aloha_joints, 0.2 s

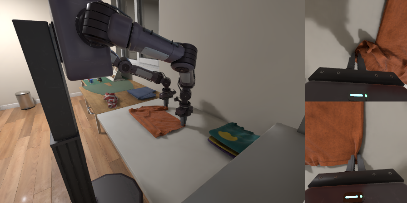R joints 70 19 -110 57 -58 -2 40, 536 -161 814, 0 0 -100, 100 0 0, 8. L joints 49 -2 -19 22 -32 -65 -47, 620 123 814, 0 0 -100, -100 0 0, 7. Torso joints 856. Base. Camera -63 -700 1305, 51 77 -39, 83 -56 -1
[0.851, -0.037, -0.323, 0.377, -0.551, -1.143, -0.819, 0.07, 1.227, 0.340, -1.922, 0.995, -1.005, -0.037, 0.702, 0.07, 0.856, 0.000, 0.000, 0.000]

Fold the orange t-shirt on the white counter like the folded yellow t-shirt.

[0.835, -0.031, -0.328, 0.396, -0.560, -1.143, -0.807, 0.06, 1.222, 0.346, -1.923, 1.004, -0.998, -0.044, 0.705, 0.06, 0.855, 0.000, 0.000, 0.000]
